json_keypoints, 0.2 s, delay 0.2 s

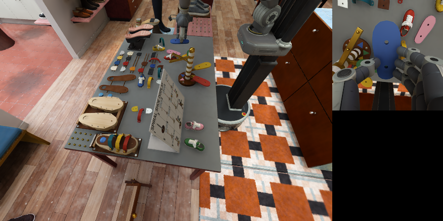R 592 9 269, 1 -1 -100, 2 -100 1, 32, tips 0 -29 176, 30 28 179, 0 26 178, -30 25 178. Base. Camera 616 1067 858, 6 -54 -84, -100 -8 -1
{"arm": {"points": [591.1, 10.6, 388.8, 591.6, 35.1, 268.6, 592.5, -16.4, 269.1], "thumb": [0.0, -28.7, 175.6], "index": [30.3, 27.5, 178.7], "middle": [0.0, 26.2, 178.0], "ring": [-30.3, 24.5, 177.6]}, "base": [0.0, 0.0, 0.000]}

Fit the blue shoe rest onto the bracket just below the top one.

{"arm": {"points": [579.8, 59.5, 407.2, 589.2, 74.9, 287.1, 572.2, 42.3, 287.3], "thumb": [0.0, -12.8, 170.6], "index": [30.3, 18.0, 176.0], "middle": [0.0, 19.7, 176.3], "ring": [-30.3, 17.5, 175.6]}, "base": [-0.1, 0.0, 0.000]}
